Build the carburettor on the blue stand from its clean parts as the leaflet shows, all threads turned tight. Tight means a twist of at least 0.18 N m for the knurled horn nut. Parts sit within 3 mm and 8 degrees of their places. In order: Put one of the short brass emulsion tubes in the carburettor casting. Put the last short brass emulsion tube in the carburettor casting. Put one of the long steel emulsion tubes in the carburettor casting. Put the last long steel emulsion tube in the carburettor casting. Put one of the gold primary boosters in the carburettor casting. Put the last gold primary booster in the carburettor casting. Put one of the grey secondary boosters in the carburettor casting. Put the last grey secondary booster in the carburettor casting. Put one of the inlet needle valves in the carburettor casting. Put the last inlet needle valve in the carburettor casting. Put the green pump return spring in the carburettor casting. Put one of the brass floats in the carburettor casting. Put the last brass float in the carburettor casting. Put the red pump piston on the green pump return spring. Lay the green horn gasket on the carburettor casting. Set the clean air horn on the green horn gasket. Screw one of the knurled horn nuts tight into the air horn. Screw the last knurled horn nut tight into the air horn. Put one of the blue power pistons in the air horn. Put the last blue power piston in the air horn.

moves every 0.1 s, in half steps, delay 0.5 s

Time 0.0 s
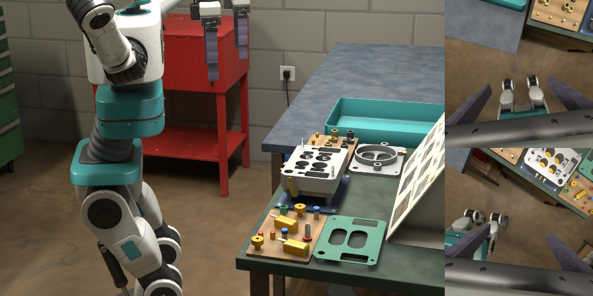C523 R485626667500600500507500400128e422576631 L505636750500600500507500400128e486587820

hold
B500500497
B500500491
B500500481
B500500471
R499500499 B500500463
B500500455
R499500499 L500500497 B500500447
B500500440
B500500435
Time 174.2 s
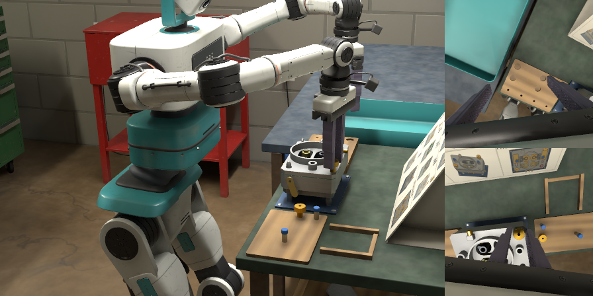C523 R554672624500600500444500417032e492607583 L575666718500600500526500403128e548609787

hold
R500500500502544499500
R500500500502590499500
R500500500500604500500
R500500500500604500500e497482504
R500500500500604500500
R500500500500606500500
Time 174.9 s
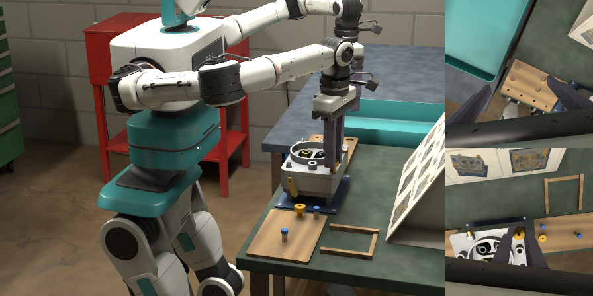C523 R554672624499600500444499417025e492607583 L575666718500600500526500403128e548609787

R500500500500606500500
R500500500500604500500
R500498500500604500500e498484505
R500498500500606500500
R500498500500606500500
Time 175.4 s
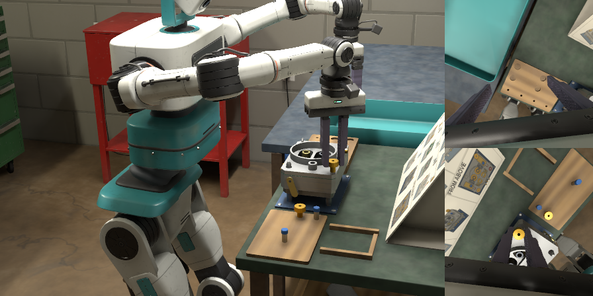C523 R554672624499600500400499496025e491604583 L575666718500600500526500403128e548609787

R500498500500604500500
R500498500500604500500e497480508
R500498500500600500500
R500498500500572500500
R500498500500540500500
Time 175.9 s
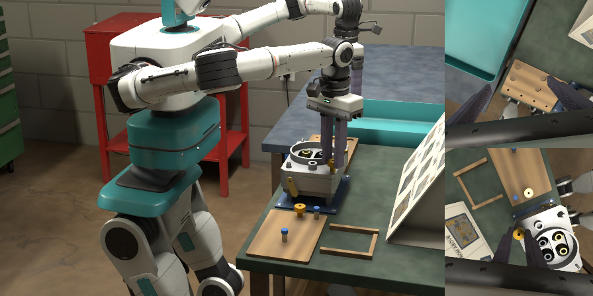C523 R554672624500600500444500583025e490600584 L575666718500600500526500403128e548609787

R500498500500528500500
R500498500500526500500
R500498500500526500500
R500498500500526500500
R500498500500526500500
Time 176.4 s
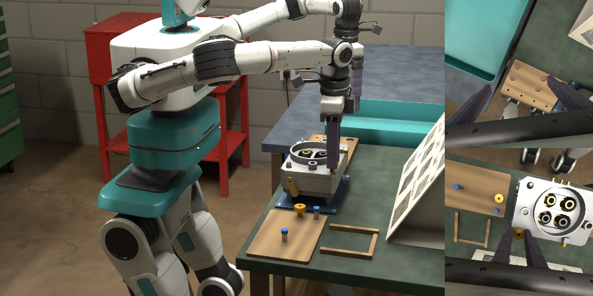C523 R554672624500600500530500596025e490596585 L575666718500600500526500403128e548609787

R500498500500526500500
R500498500500526500500
R500498500500526500500
R500498500500526500500
R500498500500526500500
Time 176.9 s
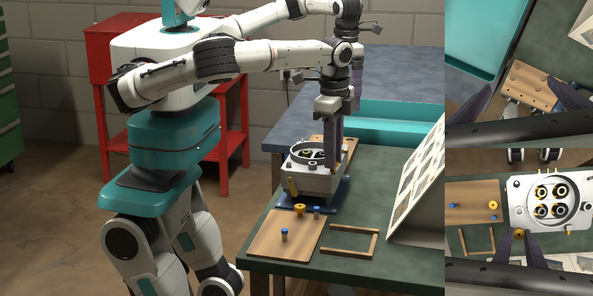C523 R554672624500600500553500585025e490595586 L575666718500600500526500403128e548609787

R500498500500526500500e499488507
R500498500500526500500
R500498500500520500500
R500498500500514500500
R500498500500510500500
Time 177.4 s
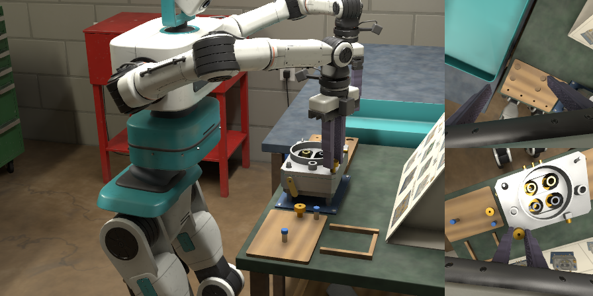C523 R554672624500600500572500569025e490595586 L575666718500600500526500403128e548609787

R500498500500510500500
R500498500500510500500
R500498500500510500500
R501498502500518500500
R501498502500524500500
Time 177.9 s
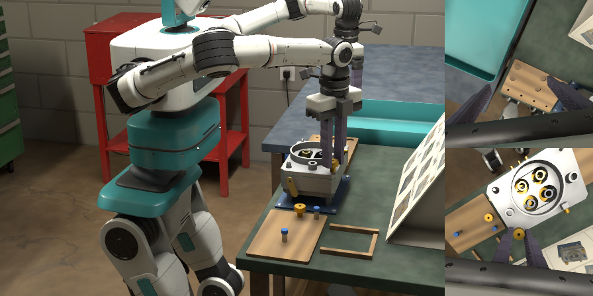C523 R554672624500600500584500554025e489593587 L575666718500600500526500403128e548609787

R501498502500518500500
R500498500500512500500
R500500500500510500500
R500500500500508500500
R500500500500508500500
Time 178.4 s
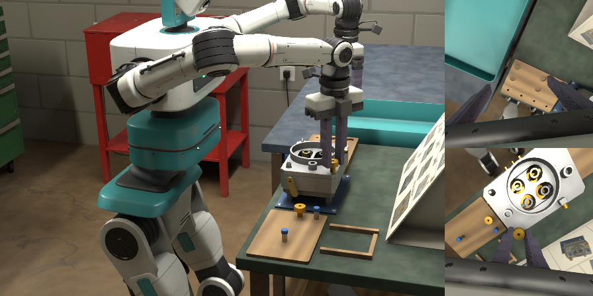C523 R554672624500600500590500545025e489592588 L575666718500600500526500403128e548609787

R500500500500510500500
R501500502500516500500
R501500502500522500500
R501500502500526500500
R500500500500528500500
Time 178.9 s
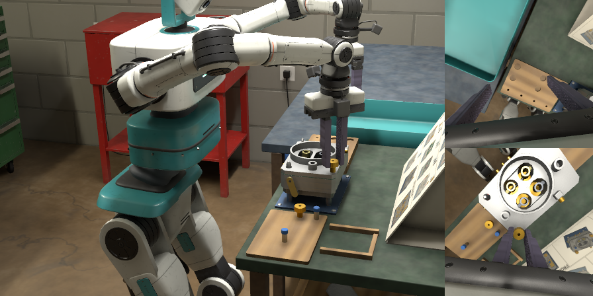C523 R554672624500600500594500533024e489592588 L575666718500600500526500403128e548609787

R500500500500528500500
R500500500500494500500
hold
hold
hold
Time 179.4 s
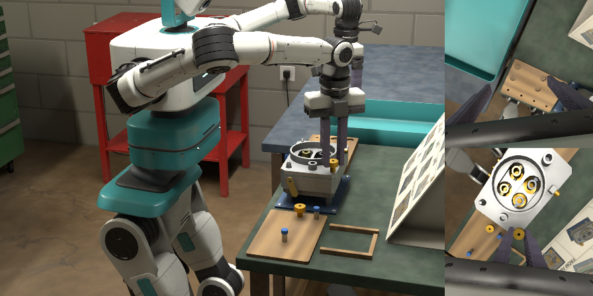C523 R554672624500600500599500517023e489591589 L575666718500600500526500403128e548609787

hold
R500500500500496500511
hold
R500500500500498500500
hold
R500496500
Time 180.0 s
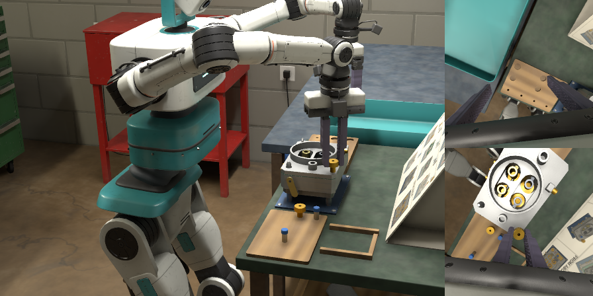C523 R554672624500600500599500513023e489591589 L575666718500600500526500403128e548609787

R500482500
R500472500500492500500
R497472499500468500500
R495480496500444500504
R492486493500426500500
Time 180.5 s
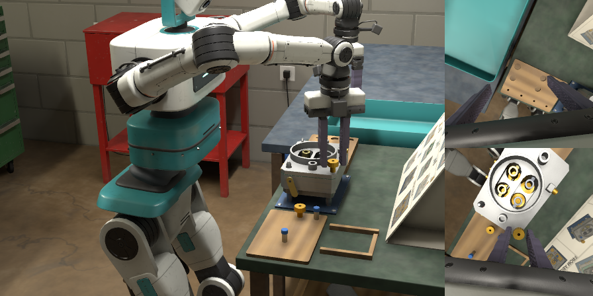C523 R554672624500600500599500515034e489591589 L575666718500600500526500403128e548609787

R487490493500414500500
R484494490500410500500
R484496490500412500500e487506484
R484496490500412500500
R484498490500412500500
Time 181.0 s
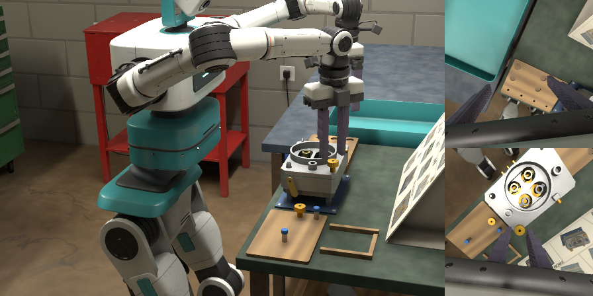C523 R553665624500600500590500544034e488590588 L575666718500600500526500403128e548609787

R483500489500412500500
R482502487500410500500
R481504489500410500500
R481506489498412501500
R481508489500412500500e485512483
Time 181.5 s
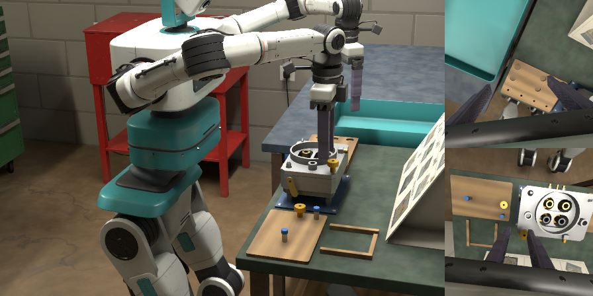C523 R549664621500600500526500597038e485593583 L575666718500600500526500403128e548609787

R483510489500410500500e485512483
R483512489500410500500e487516484
R481516489500412500500
R481520489498412501500
R481522489498412501500
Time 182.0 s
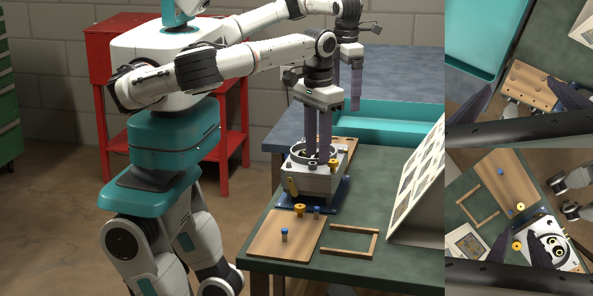C523 R544665618501600500444501583038e481598577 L575666718500600500526500403128e548609787

R483526489500412500500
R486534489501412502500e486518487
R487542491501410502500
R487550493500412500500
R488562495500420500500
